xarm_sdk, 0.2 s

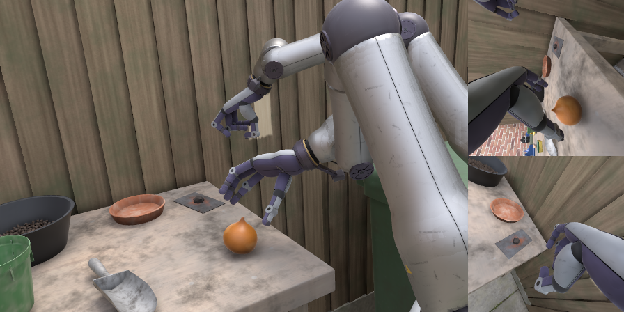R 634 -187 166, 0 1 -100, 100 9 0, 18, tips 17 23 115, 26 80 114, 5 36 98, -11 31 88. L 457 34 92, 29 65 -70, -95 28 -14, 102, tips 17 8 137, 28 -110 138, 6 -111 138, -17 -112 134. Camera -14 672 448, 59 -75 -29, -80 -59 -9
right.set_servo_cartesian([634.3, -186.6, 165.7, 180.0, -0.7, 95.1])
right.set_gripper_position(149)
right.move_thumb(17.3, 23.2, 115.4)
right.move_index(25.8, 80.3, 113.8)
right.move_middle(5.5, 36.0, 98.0)
right.move_ring(-10.9, 30.7, 87.8)
left.set_servo_cartesian([457.0, 34.1, 91.6, -168.8, 44.4, -98.4])
left.set_gripper_position(820)
left.move_thumb(16.8, 7.5, 136.9)
left.move_index(27.9, -110.4, 138.4)
left.move_middle(5.5, -111.4, 137.8)
left.move_ring(-17.2, -111.5, 133.8)

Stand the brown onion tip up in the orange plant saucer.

right.set_servo_cartesian([634.4, -186.6, 165.6, 180.0, -0.7, 95.1])
right.set_gripper_position(151)
right.move_thumb(17.3, 23.2, 115.2)
right.move_index(25.7, 80.4, 113.7)
right.move_middle(5.5, 36.1, 97.8)
right.move_ring(-10.9, 30.8, 88.0)
left.set_servo_cartesian([462.9, 48.5, 55.6, -168.9, 44.3, -98.4])
left.set_gripper_position(759)
left.move_thumb(16.7, 3.6, 136.5)
left.move_index(27.9, -106.4, 138.4)
left.move_middle(5.5, -106.4, 137.8)
left.move_ring(-17.4, -108.2, 133.9)
